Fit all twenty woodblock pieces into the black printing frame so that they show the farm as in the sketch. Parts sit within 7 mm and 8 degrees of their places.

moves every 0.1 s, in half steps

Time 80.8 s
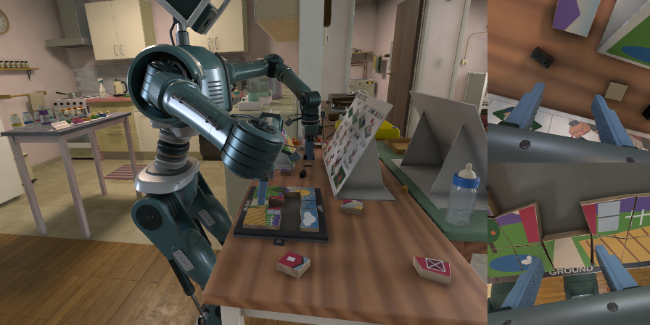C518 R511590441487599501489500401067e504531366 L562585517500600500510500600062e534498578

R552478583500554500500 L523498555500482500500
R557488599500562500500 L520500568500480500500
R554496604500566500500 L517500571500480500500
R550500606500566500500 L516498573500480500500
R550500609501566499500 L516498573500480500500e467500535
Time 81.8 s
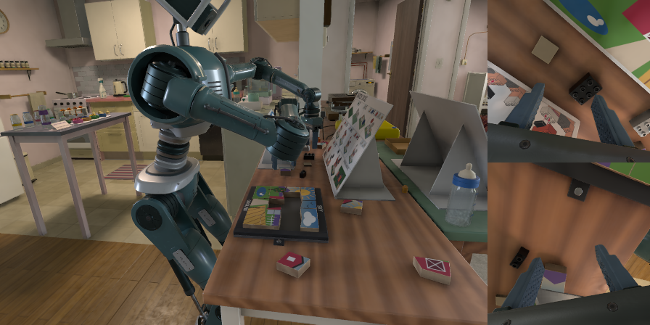C518 R535587496496599512404499471067e525540416 L571584554500600499474501596062e517500596

R521516596500556500500 L512502553500486500500
R514524574501548499500 L510504543501486499500
R508526545501532499500 L506504529503490500500
R504518520501514499500 L504502514
L501500501500500500500
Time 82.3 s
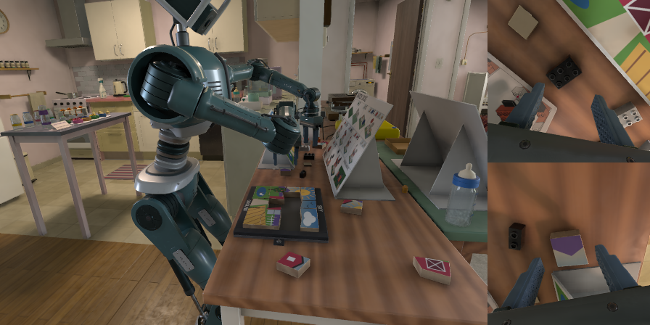C518 R538591513500599513400499507067e524542433 L573585564500600500464500593062e514501599

hold
hold
hold
R499518499
R499534499
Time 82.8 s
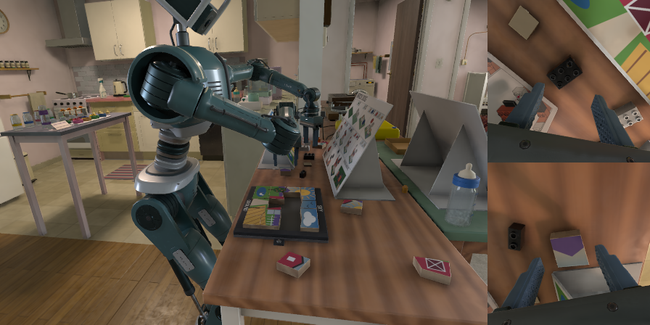C518 R538593513501599513400500507067e523542433 L573585564500600500464500593062e514501599

R501532499
R501520499
R500508500
hold
R499500501
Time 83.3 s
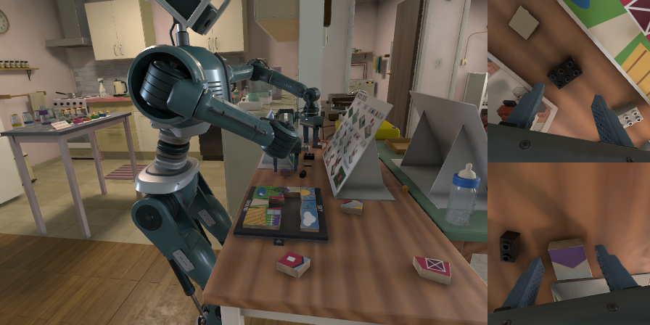C518 R538598513501599513400500507067e522544433 L573585564500600500464500593062e514501599

hold
hold
R500500500
R500500500500500500474
hold
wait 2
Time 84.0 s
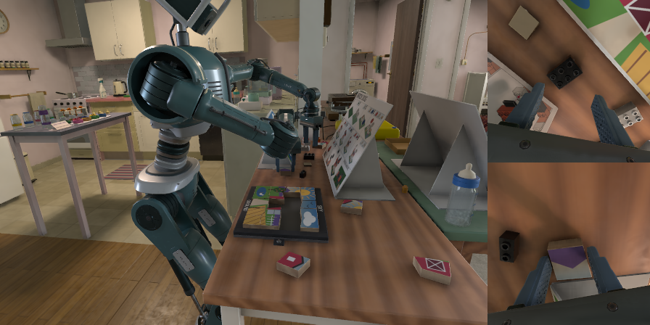C518 R538598513501599513400500507047e522544433 L573585564500600500464500593062e514501599

hold
hold
R500484500 L499476499
R500456500 L497436497
R497438476500514500500 L492404485e481472510
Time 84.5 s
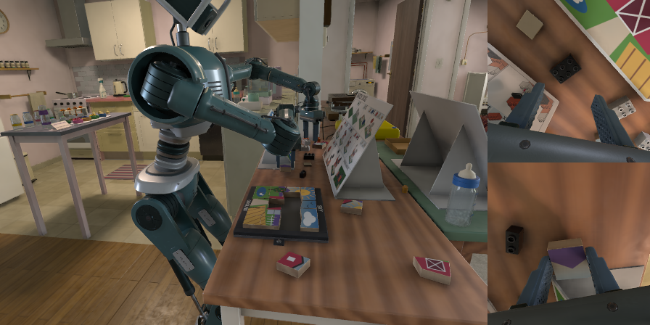C518 R538592513501599513400500508043e523543432 L573576563500600500464500593062e512500600

R493442432500536500500e505500437 L481394467e486466504
R490460394500552500500e496516405 L473404444e496468499
R486480378500556500500e484522389 L463426419e508472488
R484494371499558501500e473524385 L457454401e526472477
R485502369499558501500 L458480391e542476465
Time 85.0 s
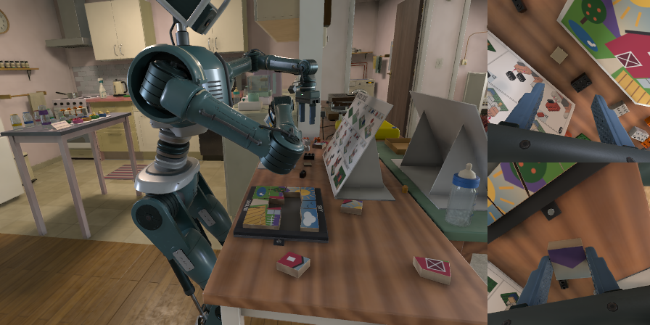C518 R535584484507599511416500554043e521546408 L564556543501600500464500593062e513492598

R485502369499558501500 L462496383e554474451
R482502369500556500500 L466502379e560474441
R484502371500556500500 L473502380e565474427
R485502369499558501500 L480502378e566476417
R485502369499558501500 L489500377499502501500e564480404
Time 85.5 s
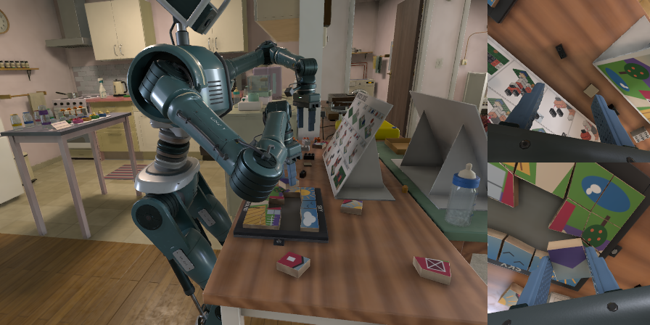C518 R531584448512599506455500589043e505547378 L557556510501600500464500593062e529485580

R482502369499556501500 L494500377499504501500
R483504372499556501500 L501500375499512501500
R484506373499556501500 L508500376500522500500
R485512388499552499500 L514500379500528500500
R488520411499542499500 L523500378499530499500e527510385
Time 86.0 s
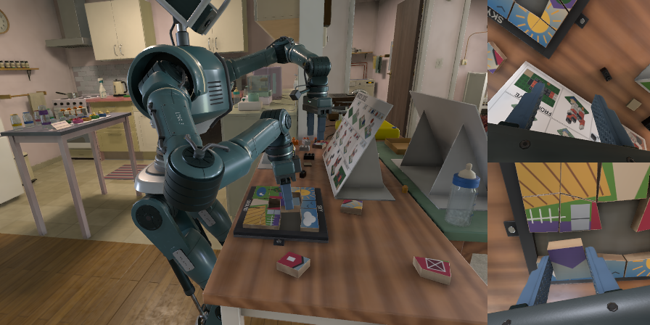C518 R526586416514599499504500600043e480539355 L559556477500600501481499598062e543484550

R494522444499528501500 L530500379499530499500e517512384
R499514475499512501500 L537500383499530499500e509520382
R500508494 L542510387499530499500e500530382
L545530393499530499500
R501500501500500500500 L544556408499530499500
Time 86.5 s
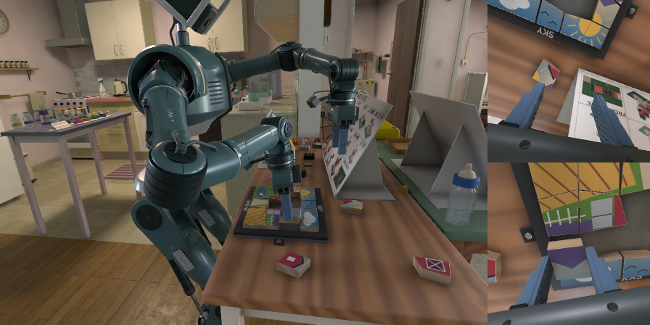C518 R525589411513599497512501599043e474536352 L569561446500600501508499600062e544491518

L538584430499530499500
L531604453499530499500
L521610473500528497500
L513598488500526497500
L508578497500520497500
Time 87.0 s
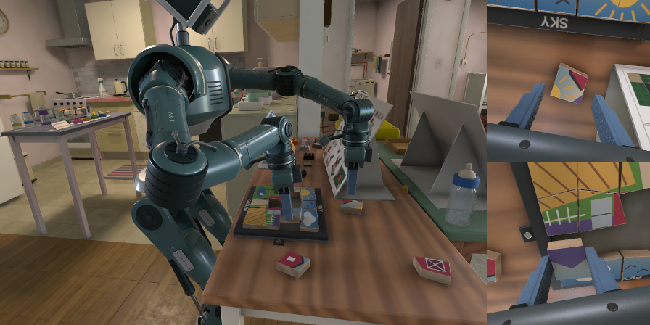C518 R526589411513599497512501599043e474536352 L575586436500600501533499594062e539511499

L506552500499512499500
L504526501
L501508501501502499500
hold
L501500501500500500500
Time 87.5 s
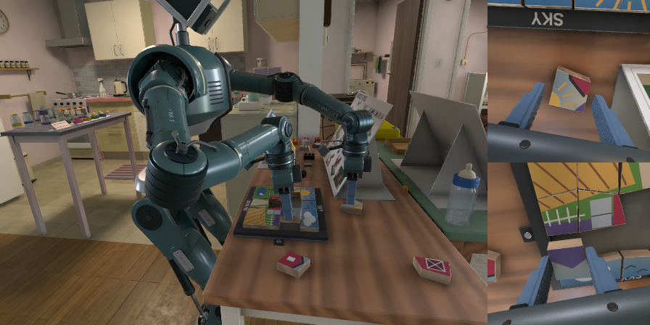C518 R526589411513599497512501599043e474536352 L575591436501600501537499593062e537516497

L501500501
hold
hold
R497518500500502500500 L500512503
R497534500 L503526505
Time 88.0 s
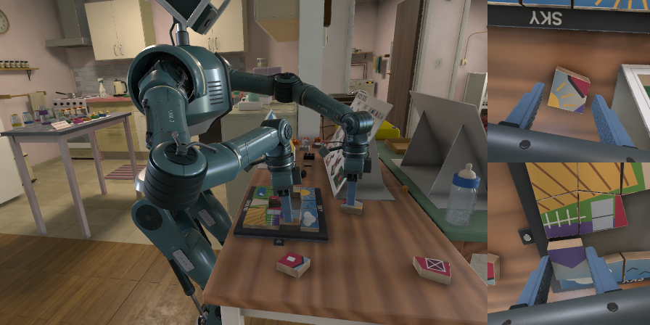C518 R525591411513599497513501599043e474536352 L575593437501600501537499593062e538516498

R499532499 L502526504
R500520497 L500518500
R500512497
R500508500 L500504500
R500504500
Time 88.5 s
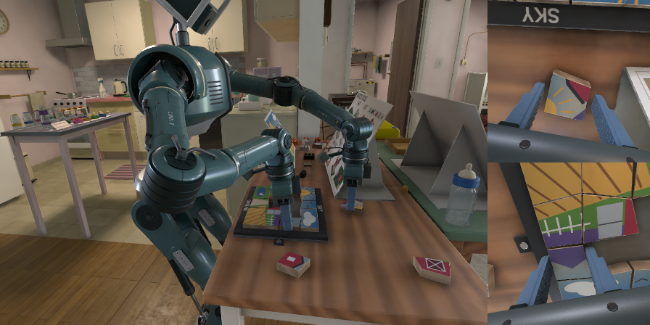C518 R525596410513599497513501599043e472538352 L576597437501600501537499593062e537519497

R500502500
hold
hold
R500500500500500500513 L500500500500500500486
hold
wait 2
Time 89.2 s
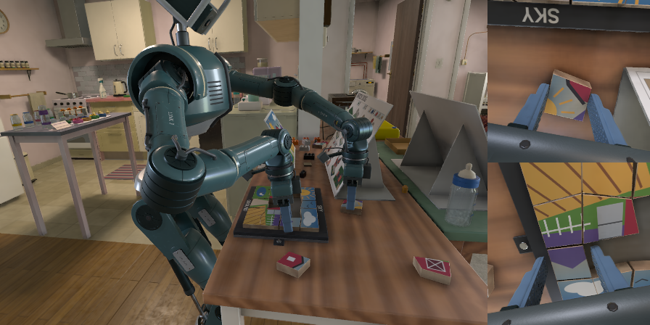C518 R525596410513599497513501599056e472538352 L575597437501600501537499593050e537519497

R500488500 L500484500
R500464500 L500454500
R513454479500504500500 L491442492500486500500
R535462443500508500500 L475452477500464500500
R556478416500512500500 L460472467501446501500
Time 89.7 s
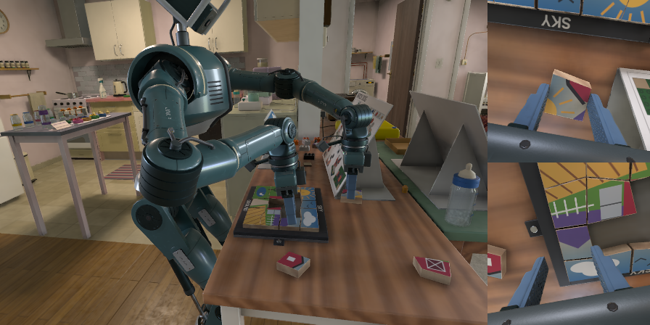C518 R529588405513599497516501599056e472533350 L573587435501600501525499597050e538513498

R568488408500514500500 L451484465501442501500
R577496410500514500500 L447490466500440500500
R584498417500514500500 L443492471500440500500
R591500425500514500500 L441494477499440501500
R595498432499514499500 L437498487499440501500e503474500
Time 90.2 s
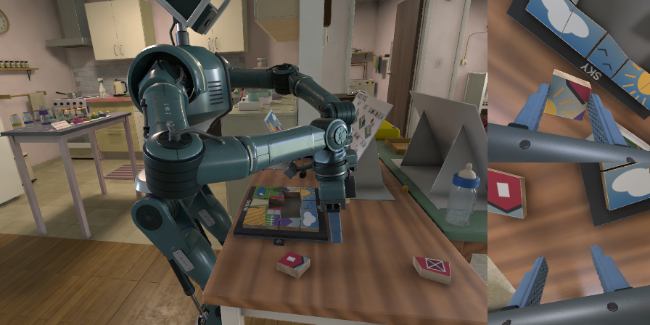C518 R550587382512599496529501596056e476532351 L559584426500600501470500596050e537509495

R601500440499512499500 L439500502500440500500e506472508
R606500450499512499500 L440500516500440500500
R610502461499514499500 L447500530500440500500
R611506468499514499500 L453500541500440500500
R598514477499512499500 L462504549500440500500
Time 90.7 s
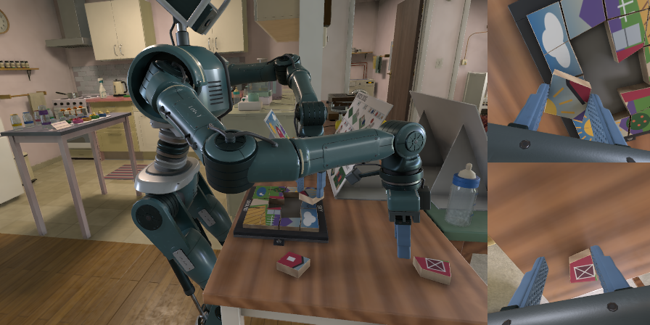C518 R575587370511599495540500592056e497534362 L544584430501600500428501570050e540501501

R576522487499510499500 L468506554501438501500
R548522494 L473506554501442501500
R523514499497502497500 L478508552500446500500
R506508500 L484510545500452500500
L488514538500458500500
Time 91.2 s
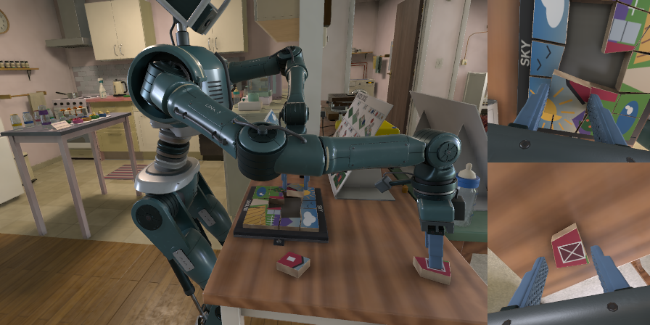C518 R589592367511599493545501589056e508534371 L536586445501600500402501520050e543495510

L493514526500470500500
L498510511501486501500
L500504503501496501500
hold
L500500500
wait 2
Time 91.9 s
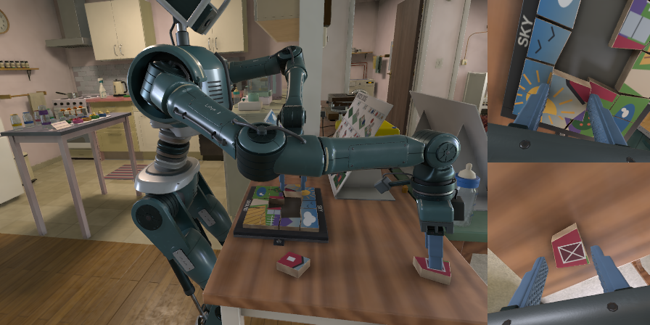C518 R589592367512599493545501589056e507534371 L536588449501600500400501506050e543495512

R500514500 L500506497
R499526501 L500512497501500499500
R499528501500500503500 L500518497
R500520500 L500522500e498508490
R501510501500500500500 L500518503
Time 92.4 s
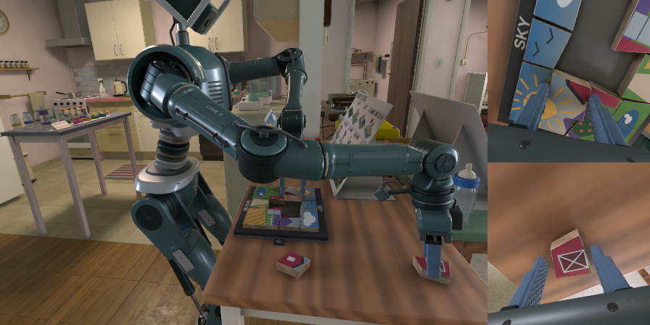C518 R589597367510599493545501589056e508536372 L536592448501600501400501506050e543497510

L500512503
L499508501
L500506500
hold
hold
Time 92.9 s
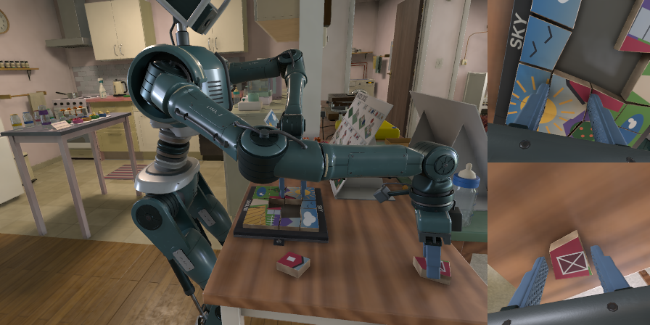C518 R589597367511599493545501589056e508536372 L535594449501600501400501506050e543498510

hold
R499500499500500500486 L500500500499500499518
hold
R500500500
hold
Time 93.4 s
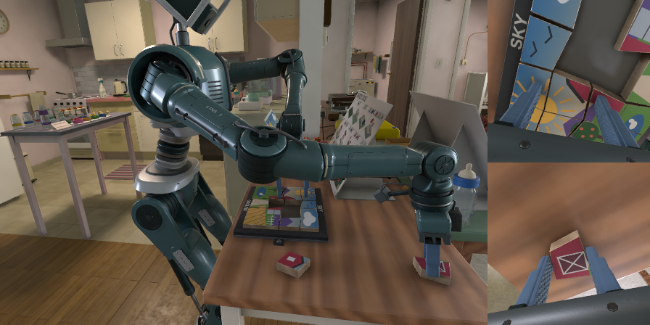C518 R588597367511599493545501589045e508536372 L536594449502600500400502506068e543498510

R501484501 L500492500
R500454500 L501474501
R491438508500492500500 L511464523500494500500
R475446526500476500500 L529466563500488500500
R463462542500464500500 L543476597501482501500
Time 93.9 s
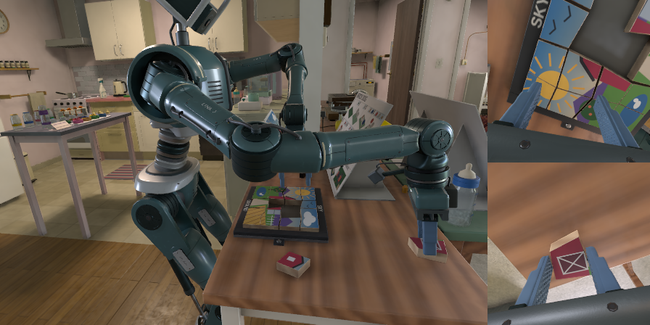C518 R585586370512599494534501594045e505533368 L540587458502600500400502500068e544493517

R453478549500460500500 L550488612501480501500
R449490554500460500500 L552498616500480500500e502476603
R447498554501460501500 L551500615500480500500
R445500556501460501500 L548500618500478500500
R448500555500462500500 L547500619500478500500e483516621
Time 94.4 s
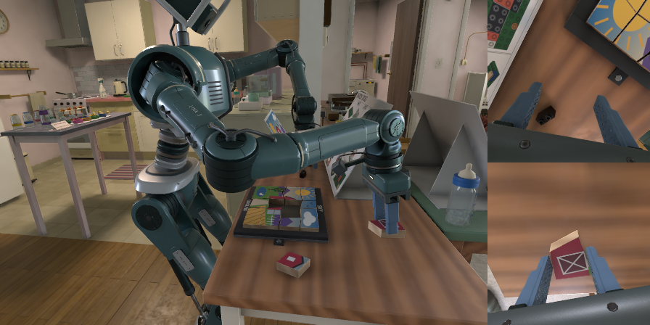C518 R573583383513599499501501600045e495534360 L551586486501600500402501482068e544487546

R448500555500462500500 L545500618501480501500e475536628
R448502555501460501500 L544500619501480501500e465542621
R448502555501460501500 L543500621503478500500e455536610
R448502555501460501500 L540500621501478499500
R448500555500460500500 L538500622501480499500e443526588
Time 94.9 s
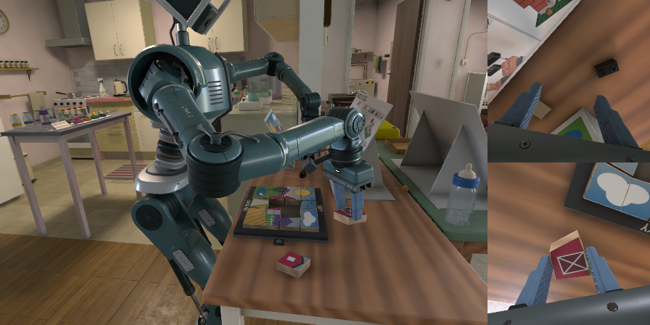C518 R558584400512599505461501592045e488534357 L564586522501600501408501461068e534496578

R447500554499462501500 L536500623500480500500
R447500554499462501500 L531502624500478500500
R447500554501462501500 L530498623500478500500
R447500554501462501500 L528500622501480501500
R448500553500460500500e501498501 L531500621503480500500e460504536
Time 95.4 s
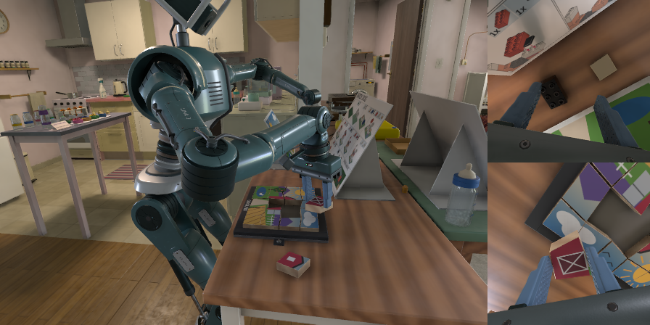C518 R545583413510599508434501575045e486535356 L571586552500600501416501446068e518501595

R448502555500460500500 L533500623501480499500e466502526
R448500555500462500500 L534500621500478500500
R447502554501460501500 L537502621500478500500
R448504553500460503500 L545500618500480500500
R451506550499464501500 L555500610501480499500
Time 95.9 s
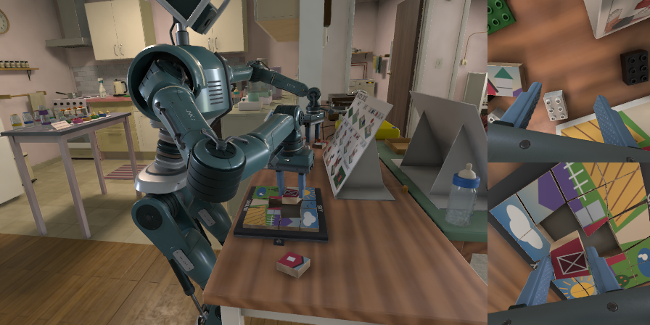C518 R529584429506599511409500542045e488537358 L582586588500600501430500429068e513503599

R456508544500468500500 L563504601501480499500
R465512536501472501500 L562514584500482500500
R473516527501476501500 L557524559500486500500
R481516518500482500500 L545526534501490499500
R492512509 L522518514
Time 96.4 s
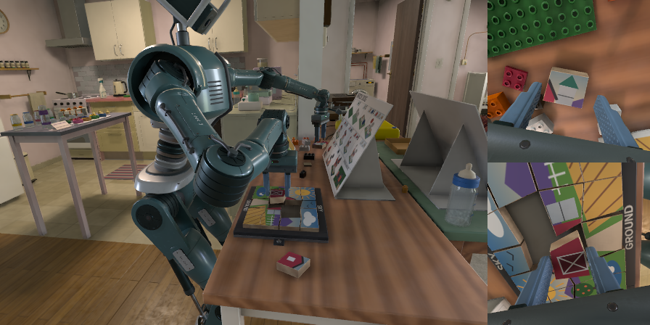C518 R521587437503599512402500521045e491541361 L595591605499600501440500420068e526510588

L506508502501498499500
R500502500
hold
hold
hold
R499506499 L500514500
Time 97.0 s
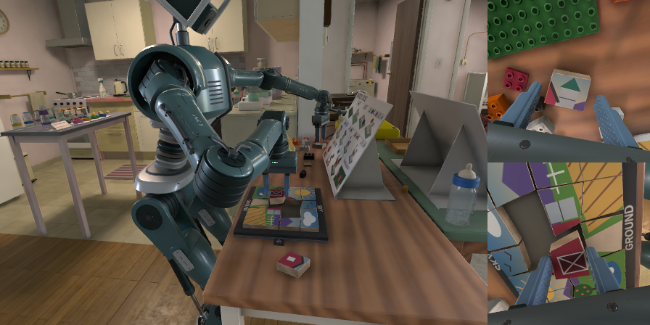C518 R521588437503599512402500521045e491541362 L595591606500600501440501420068e527511588

R499514499500498500500 L499528501501502501500
R500520497 L499528501
R500522500 L500518500
R494518500 L500508497
R490510502
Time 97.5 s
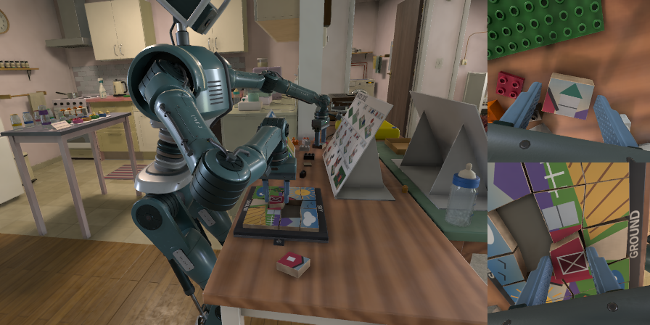C518 R521593437503599512402500521045e489543362 L595596606499600502439501421068e528515586

R492506500
R497506500
hold
hold
hold
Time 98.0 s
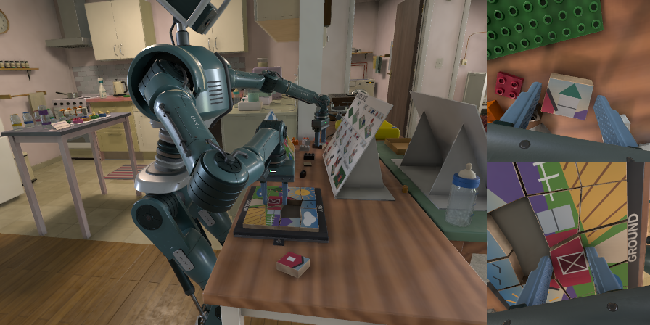C518 R520594437503599512402500521045e488543362 L595596606499600502439501421068e528515586

R500500500499500499512 L501500501499500501486
hold
hold
R499500501 L499500499
R499492501 L499484499
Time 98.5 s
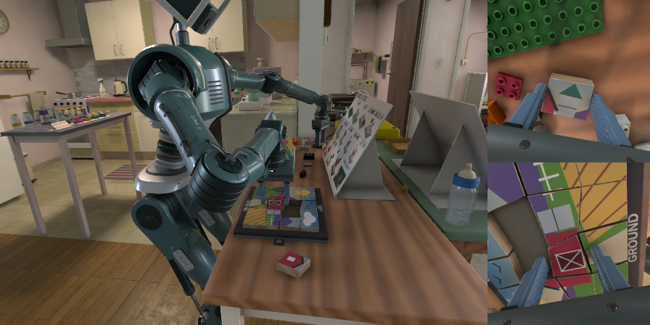C518 R520594437503599511402501520057e489543362 L595596606499600502439500421057e529515585

R500476500 L500454500
R501470493500496500500 L488442489
R499476480499488501500e498490496 L466452469501496499500e453446549
R500482470499484501500e489476479 L449466452500494500500e442450553
R500488460497478500500 L441478428500492500500e443468546
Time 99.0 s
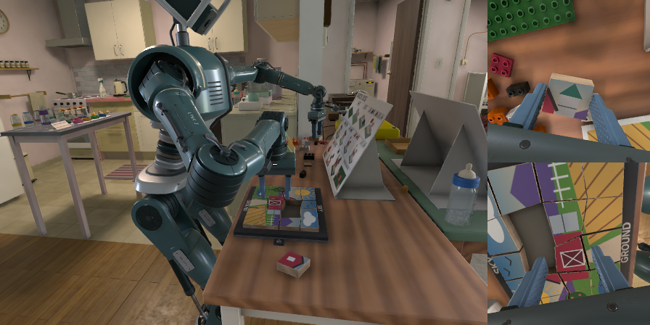C518 R520588434502599511401500514057e488540359 L589585600499600502441501419057e519504595

R503492449497472500500 L439488406500492500500e451490537
R502496440497470500500 L445496390499492501500
R503496439497470500500 L452500382499490501500
R502498440497470500500 L460500379499490501500
R502500440497468500500 L463500379499490501500
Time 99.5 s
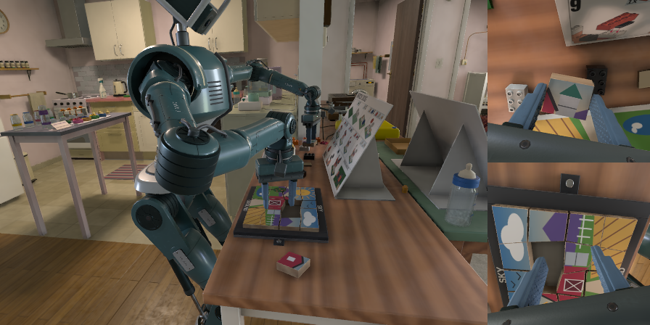C518 R520586417498600509401500483057e479530351 L575584568500600502449501414057e513502600

R502500440496470499500 L469500379500492500500
R503500439496470499500 L472502378500492500500e542490468
R503500439496468499500 L471502376499490501500e550490459
R503500439496468499500 L472500378499490501500e554492451
R502502440496470499500 L469500379499490501500e555492444
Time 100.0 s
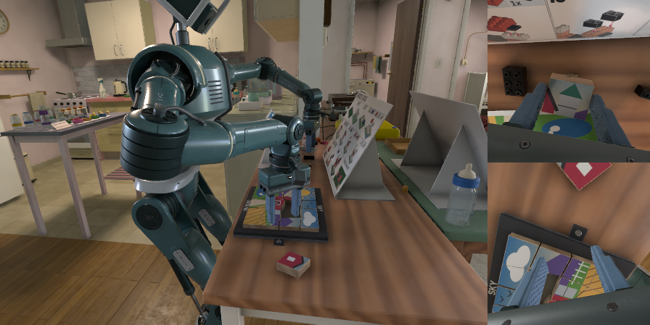C518 R521586400497600504410500456057e469522347 L567584534500600502456501410057e524500590

R502502440499470499500 L467500380499490499500e556492434
R502500440499470499500 L467500380500490500500
R503500439496470499500 L466498379500490500500
R504504442496470499500 L463500379499492501500
R502508443497470497500 L463500382497492500500
